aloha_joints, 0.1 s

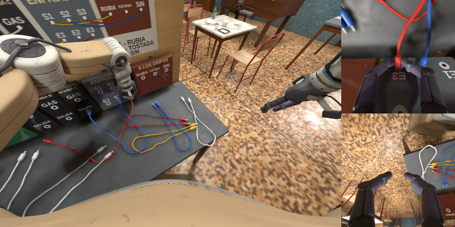R joints 141 61 -122 128 -79 16 54, 343 -368 241, 20 3 -98, -17 99 0, 27, tips 0 -22 146, 0 22 146. L joints 95 8 -116 54 -68 0 80, 557 235 84, 25 17 -95, -53 85 1, 9, tips 0 13 145, 0 -13 146. Torso joints 527. Base. Head 0 54. Camera 91 -3 567, 59 0 -81, 0 -100 0
[1.653, 0.135, -2.025, 0.934, -1.192, 0.009, 1.396, 0.07, 0.000, 0.013, 0.145, 0.000, -0.013, 0.146, 2.455, 1.070, -2.135, 2.231, -1.381, 0.271, 0.936, 0.21, 0.000, -0.022, 0.146, 0.000, 0.022, 0.146, 0.527, 0.000, 0.000, 0.000, -0.001, 0.944]

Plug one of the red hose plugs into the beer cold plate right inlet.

[1.646, 0.119, -2.043, 0.863, -1.175, 0.033, 1.355, 0.00, 0.000, -0.014, 0.129, 0.000, 0.027, 0.119, 2.451, 1.065, -2.135, 2.226, -1.378, 0.271, 0.935, 0.22, 0.000, -0.022, 0.146, 0.000, 0.022, 0.146, 0.527, 0.000, 0.000, 0.000, -0.002, 0.942]
